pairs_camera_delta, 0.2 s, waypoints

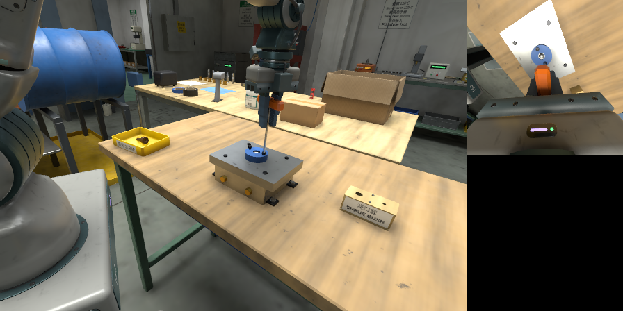R 81 -81 532, -4 89 46, 88 -19 44, 17. Base. Camera 342, 4 -89 -46

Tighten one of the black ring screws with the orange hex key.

position x=+0 y=+1 z=+1 rotation rx=-2.5 ry=+50.6 rz=+26.0 grip=-17 | base forward=+0 left=+0 turn_left=+0.0
